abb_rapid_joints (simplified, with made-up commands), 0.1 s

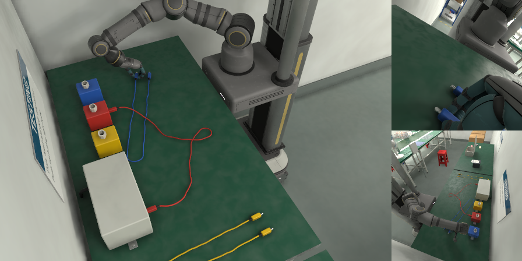R joints -142 -66 -128 62 -39 109 -146, 459 -118 13, -6 -17 -98, -93 37 -1, 8, tips 13 28 104, 17 49 105, 3 49 104. Torso joints 461. Base. Camera 653 960 940, -25 -59 -77, -92 40 -1
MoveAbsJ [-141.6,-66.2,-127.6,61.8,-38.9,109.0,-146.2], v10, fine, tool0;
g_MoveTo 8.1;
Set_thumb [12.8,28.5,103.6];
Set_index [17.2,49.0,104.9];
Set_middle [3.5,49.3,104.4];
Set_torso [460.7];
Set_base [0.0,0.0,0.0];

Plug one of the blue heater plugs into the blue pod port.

MoveAbsJ [-141.8,-65.9,-127.5,61.2,-38.6,109.7,-146.1], v30, fine, tool0;
g_MoveTo 0.0;
Set_thumb [14.5,42.5,98.5];
Set_index [16.6,39.0,100.9];
Set_middle [3.6,44.4,102.5];
